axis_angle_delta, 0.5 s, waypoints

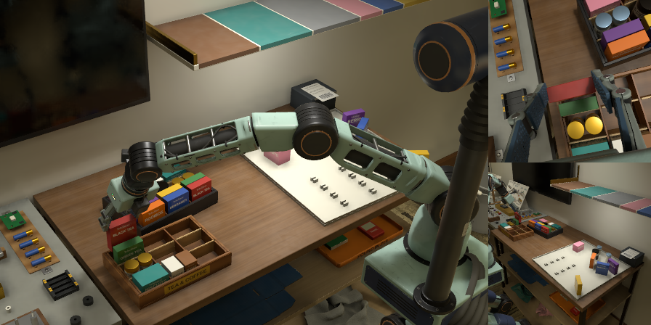R 534 555 145, 51 2 -86, 1 -100 -1, 70. Base. Camera -628 1072 1163, 66 -50 -56, -59 -81 3

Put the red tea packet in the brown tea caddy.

position: -0.2 -0.1 -1.1; rotation: -0.52 0.85 0.01 0.7; gripper: 6.6
